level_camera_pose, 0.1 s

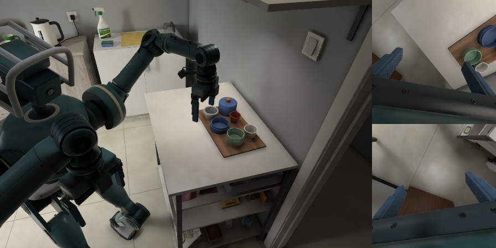R -196 483 301, 0 100 0, 54 0 84, 110. L 67 504 685, 0 100 0, 54 0 84, 110. Base. Camera 812, 0 64 77, 100 0 0
R451621325500600500554500584110 L517626421500600500554500584110 B500500500

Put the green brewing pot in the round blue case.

B506524443
